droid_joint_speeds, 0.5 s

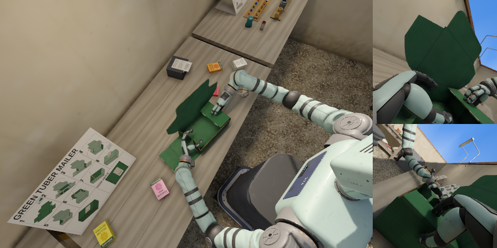R joints 47 33 -22 77 124 -90 -38, 533 -104 82, 1 38 -93, 3 93 38, 49, tips 13 9 104, 17 69 105, 3 72 105. L joints 23 26 -16 87 123 -43 12, 524 83 82, -7 -99 -9, -99 8 -10, 57, tips 13 -5 105, 18 -74 106, 3 -74 105. Torso joints 243. Base. Camera 325 312 937, 30 -26 -92, -73 -68 -4

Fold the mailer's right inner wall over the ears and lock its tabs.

[0.20, 0.02, -0.32, 0.02, -0.34, -0.08, 0.32, 0.49, 0.000, 0.000, 0.000, 0.000, 0.001, 0.000, 0.000, -0.003, 0.000, 0.00, 0.00, 0.00, 0.00, 0.00, 0.00, 0.00, 0.30, 0.000, 0.000, 0.000, 0.000, 0.000, 0.000, 0.000, 0.000, 0.000, 0.000, 0.000, 0.000, 0.000]
